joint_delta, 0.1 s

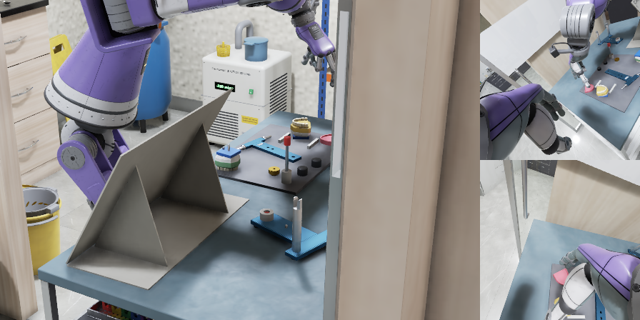R joints 125 9 -108 93 79 -81 134, 508 53 181, -4 30 -95, 70 -67 -24, 96, tips 15 -12 123, 24 105 124, 6 106 125, -10 40 66. L joints 82 72 -38 113 96 -79 -7, 448 265 292, 0 0 -100, -71 71 0, 39, tips 15 -20 124, 24 -73 125, 7 -74 126, -10 -41 66. Torso joints 468. Base. Camera 510 -1973 798, -10 91 -40, 99 11 0

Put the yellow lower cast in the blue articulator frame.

R517462490471588400618500t500500500i499500500r500500500 L501500500500500500500501i500499500m499499500r500500500 B500500500
